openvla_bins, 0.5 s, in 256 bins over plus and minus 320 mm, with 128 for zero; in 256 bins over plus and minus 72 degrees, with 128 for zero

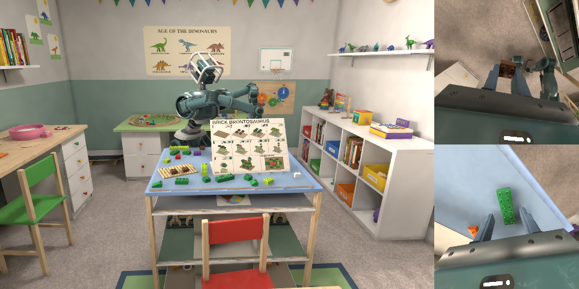R 258 -21 1736, -2 96 29, 51 -24 82, 54. L 285 -198 2091, -1 95 31, -71 21 -67, 30. Base. Camera 584, 0 -95 -31

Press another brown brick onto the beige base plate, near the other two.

129 132 129 129 130 129 126 128 128 128 128 128 128 0 128 128 128
